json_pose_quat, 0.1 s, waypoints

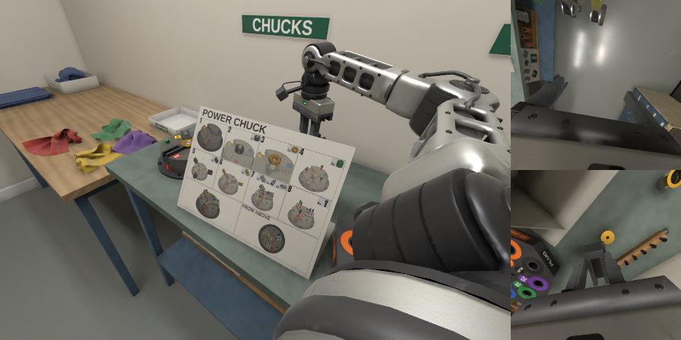R 331 -622 1048, 0 0 -100, 88 -47 0, 32. L 357 188 1307, 0 0 -100, 0 100 0, 110. Base. Head -53 36. Camera 93 -70 1358, 49 -65 -58, -79 -61 0
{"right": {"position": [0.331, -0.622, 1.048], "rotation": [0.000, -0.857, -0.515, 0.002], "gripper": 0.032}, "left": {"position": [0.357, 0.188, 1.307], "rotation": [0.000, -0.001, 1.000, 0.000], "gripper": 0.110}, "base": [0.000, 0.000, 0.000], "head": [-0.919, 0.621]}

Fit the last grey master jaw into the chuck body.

{"right": {"position": [0.331, -0.622, 1.049], "rotation": [-0.003, -0.856, -0.517, 0.003], "gripper": 0.022}, "left": {"position": [0.357, 0.188, 1.308]}, "base": [0.122, 0.000, -0.002], "head": [-0.904, 0.618]}
